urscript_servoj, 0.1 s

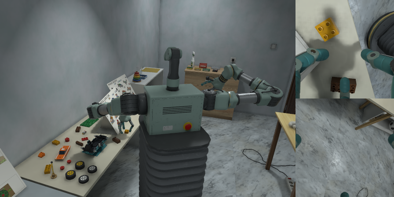R joints 88 102 -62 134 -99 86 -127, 347 -382 393, 51 30 -81, 70 -69 18, 142, tips 0 -82 147, 71 41 147, -71 41 147. L joints 60 36 -75 92 -147 105 -89, 507 203 59, 0 0 -100, -33 -94 0, 59, tips 0 38 147, 32 -18 147, -32 -18 147. Torso joints 428. Base. Camera -944 330 901, 91 -19 -37, -20 -98 2
servoj([1.5373, 1.7719, -1.0805, 2.3409, -1.7325, 1.4930, -2.2251]) # right
rq_move(0) # right
set_thumb([0.000, -0.082, 0.147]) # right
set_index([0.071, 0.041, 0.147]) # right
set_middle([-0.071, 0.041, 0.147]) # right
servoj([1.0509, 0.6326, -1.3177, 1.5998, -2.5649, 1.8270, -1.5564]) # left
rq_move(149) # left
set_thumb([0.000, 0.038, 0.147]) # left
set_index([0.032, -0.018, 0.147]) # left
set_middle([-0.032, -0.018, 0.147]) # left
set_torso([0.428])
set_base([0.000, 0.000, 0.0000])

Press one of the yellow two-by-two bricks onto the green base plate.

servoj([1.0518, 0.6320, -1.3183, 1.5960, -2.5616, 1.8278, -1.5603]) # left
rq_move(150) # left
set_thumb([0.000, 0.039, 0.147]) # left
set_index([0.033, -0.019, 0.147]) # left
set_middle([-0.033, -0.019, 0.147]) # left
set_base([0.000, 0.000, -0.0001])
